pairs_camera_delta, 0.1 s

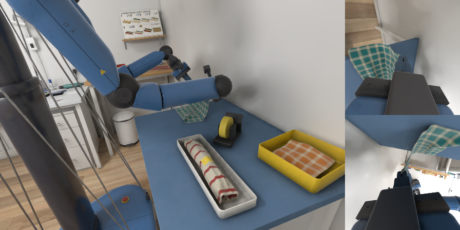R 166 -99 809, 2 -1 100, -86 51 2, 2. L 111 -181 1006, 65 67 35, 75 -61 -23, 2. Base. Camera 397, -10 -90 -42

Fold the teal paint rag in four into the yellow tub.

R: position x=+8 y=-1 z=+3 rotation rx=-0.5 ry=+0.0 rz=+0.1 grip=-2 | L: position x=+9 y=-1 z=+2 rotation rx=+0.0 ry=+0.0 rz=+0.1 grip=-2 | base forward=+0 left=+0 turn_left=+0.0
